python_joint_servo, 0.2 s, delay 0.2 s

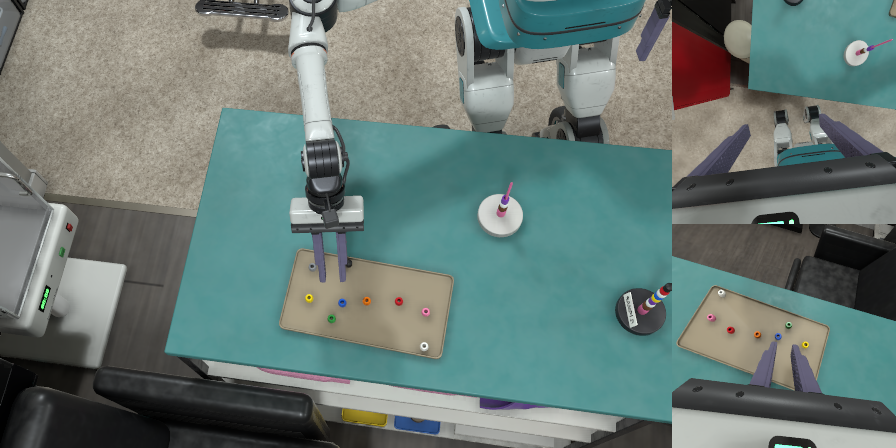R joints 96 78 -102 77 -91 55 8, 558 -581 872, 49 -6 -87, -13 -99 -1, 26. L joints 133 27 -91 105 -48 98 -100, 325 78 1109, 0 0 -100, 0 -100 0, 128. Torso joints 297. Base. Camera 1017 -551 2194, -39 -1 -92, 14 99 -6
right.servo_j([1.679, 1.363, -1.787, 1.352, -1.588, 0.954, 0.139])
right.gripper.move(0.026)
left.servo_j([2.314, 0.479, -1.586, 1.831, -0.846, 1.706, -1.743])
left.gripper.move(0.128)
torso.move(0.297)
base.move(0.000, 0.000, 0.000)

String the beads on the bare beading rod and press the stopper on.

right.servo_j([1.592, 1.240, -1.765, 1.041, -1.462, 0.901, -0.027])
